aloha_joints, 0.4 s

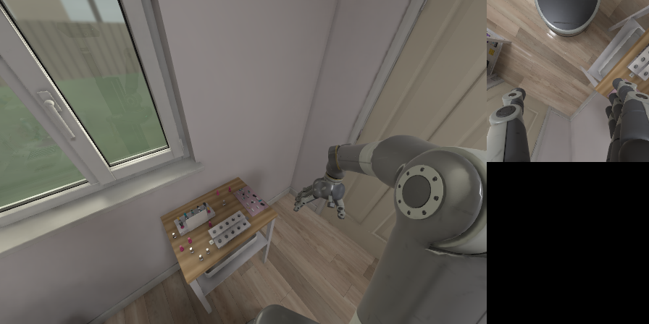R joints -1 15 3 109 -19 65 -103, 546 30 290, 0 0 -100, 0 100 0, 152, tips 0 -92 176, 30 90 178, 0 90 178, -30 90 178. Torso joints 769. Base. Camera 25 187 891, 74 28 -62, 35 -94 0
[-0.012, 0.264, 0.058, 1.909, -0.328, 1.139, -1.802, 1.00, 0.000, -0.092, 0.176, 0.030, 0.090, 0.178, 0.000, 0.090, 0.178, -0.030, 0.090, 0.178, 0.769, 0.000, 0.000, 0.000]

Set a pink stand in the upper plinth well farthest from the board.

[-0.013, 0.266, 0.059, 1.908, -0.328, 1.136, -1.799, 1.00, 0.000, -0.092, 0.176, 0.030, 0.090, 0.178, 0.000, 0.090, 0.178, -0.030, 0.090, 0.178, 0.769, 0.010, 0.000, 0.038]
